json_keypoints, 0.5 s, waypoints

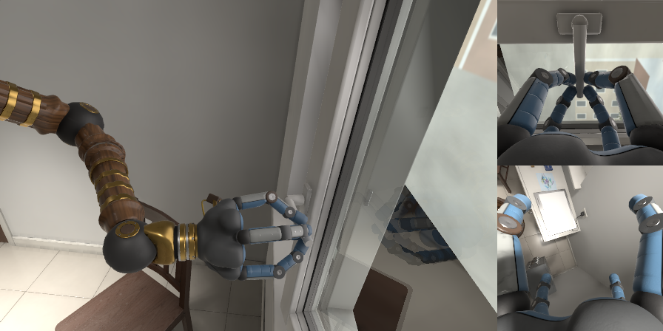R 494 -477 1650, 47 37 -80, 56 -83 -6, 195, tips 0 -110 179, 109 0 179, 0 109 179, -109 0 179. L 837 292 1468, 97 24 1, -18 68 71, 19, tips 0 21 176, 19 -2 176, 3 -18 175, -18 3 175. Camera 745 -100 1823, -2 86 -50, 100 7 7
{"right": {"points": [437.5, -521.3, 1745.9, 434.2, -387.7, 1655.8, 553.8, -566.4, 1643.7], "thumb": [0.0, -109.6, 178.9], "index": [109.4, 0.0, 179.0], "middle": [0.0, 109.4, 179.0], "ring": [-109.4, 0.0, 179.0]}, "left": {"points": [720.0, 263.7, 1467.1, 833.1, 305.9, 1482.2, 840.0, 278.9, 1454.2], "thumb": [0.0, 20.7, 176.4], "index": [19.0, -2.4, 175.9], "middle": [2.9, -18.4, 175.5], "ring": [-17.7, 2.8, 175.3]}}

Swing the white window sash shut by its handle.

{"right": {"points": [437.7, -522.1, 1745.7, 434.3, -388.5, 1655.4, 554.0, -567.2, 1643.5]}, "left": {"points": [777.0, 304.8, 1469.3, 896.3, 320.0, 1478.0, 897.2, 302.6, 1460.5], "thumb": [1.0, 3.0, 165.5], "index": [-3.0, 12.3, 161.4], "middle": [-7.0, 2.7, 162.5], "ring": [3.3, -7.2, 162.3]}}
